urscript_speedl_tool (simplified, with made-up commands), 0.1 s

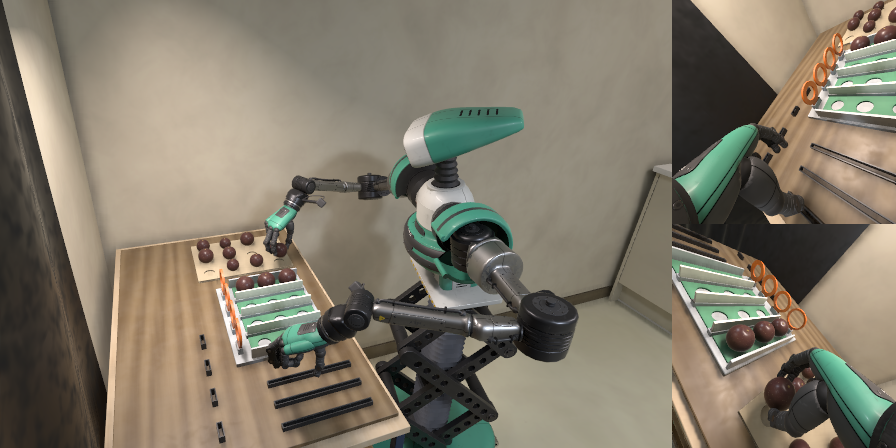R -153 749 1282, -6 100 -6, -66 -9 -74, 43, tips 15 17 124, 24 75 126, 7 75 125, -10 40 61, -20 39 55. L -53 703 717, -10 100 2, 97 10 -22, 71, tips 15 -4 125, 24 -90 126, 7 -89 125, -10 -40 66, -21 -39 59. Base. Camera 1681, 2 45 89, 100 -4 0

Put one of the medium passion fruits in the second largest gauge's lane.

right: speedl(in_tool([0.174, 0.115, -0.104, 0.00, 0.00, 0.00]), a=5)
right: rq_move(181)
right: set_thumb([0.000, 0.000, 0.000])
right: set_index([0.000, 0.000, 0.000])
right: set_middle([0.000, 0.000, 0.000])
right: set_ring([0.001, -0.001, -0.009])
right: set_little([-0.006, 0.001, -0.014])
left: speedl(in_tool([0.000, 0.000, 0.000, 0.00, 0.00, 0.00]), a=5)
left: rq_move(67)
left: set_thumb([0.000, 0.000, 0.000])
left: set_index([0.000, 0.000, 0.000])
left: set_middle([0.000, 0.000, 0.000])
left: set_ring([0.000, 0.000, 0.000])
left: set_little([0.000, 0.000, 0.000])
set_base([0.000, 0.000, 0.00])
